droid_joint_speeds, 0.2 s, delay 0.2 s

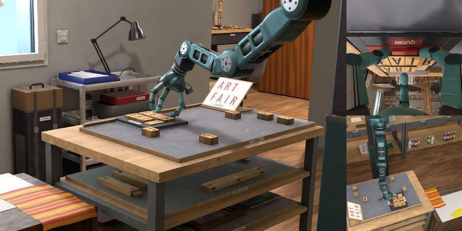R joints 16 48 52 13 -67 -153, 670 -68 916, 5 49 -87, -83 51 24, 66, tips 0 -41 149, 36 21 149, -36 21 149. Torso joints 690. Base. Camera -729 1382 1347, 66 -72 -22, -73 -68 3

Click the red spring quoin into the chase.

[-0.03, 0.03, -0.14, -0.01, 0.10, 0.01, 0.54, 0.000, 0.000, 0.000, 0.000, 0.000, 0.000, 0.000, 0.000, 0.000, 0.001, 0.000, 0.000, 0.00]
